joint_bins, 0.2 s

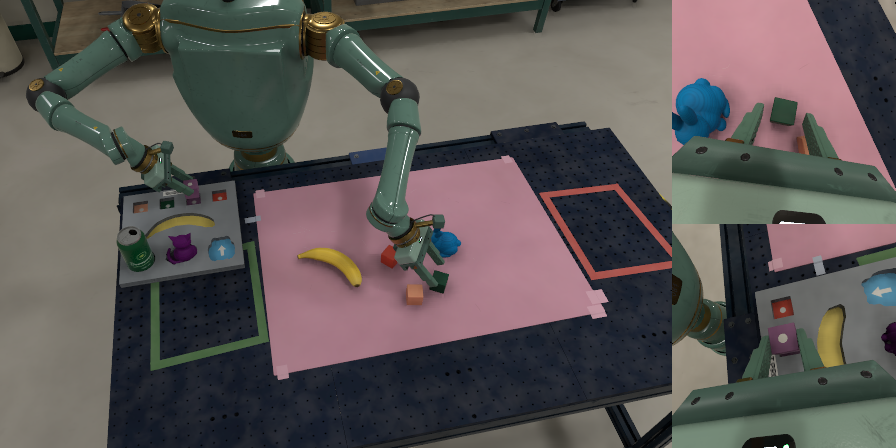R joints 78 49 -81 112 -96 75 -72, 401 -92 71, -18 59 -79, 96 29 0, 35. L joints 100 45 -118 57 -138 83 74, 612 552 55, 16 59 -79, 96 -27 0, 55. Torso joints 336. Base. Camera 1405 399 1170, -63 -6 -77, -9 100 -1

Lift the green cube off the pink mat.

123 127 126 125 126 123 128 57 117 124 132 115 131 118 128 128 128 128 128 128
